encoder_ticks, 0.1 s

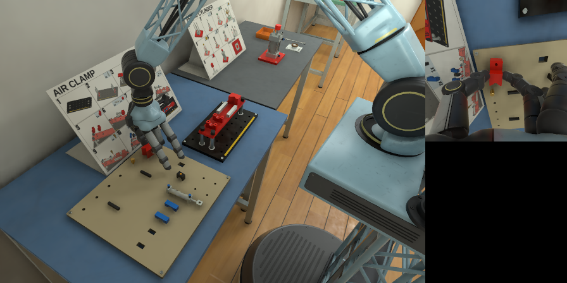R joints -2 49 31 105 -39 38 -124, 655 272 903, 0 0 -100, -100 2 0, 22, tips 0 -24 175, 30 114 165, 0 21 178, -30 115 165. Torso joints 585. Camera 109 683 1547, 42 -60 -68, -79 -61 5
2029,2604,2396,3238,1607,2477,642,22,0,-24,175,30,114,165,0,21,178,-30,115,165,585

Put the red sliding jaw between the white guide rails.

2039,2576,2405,3246,1631,2493,659,7,0,-6,168,30,106,170,0,-6,166,-30,107,170,585
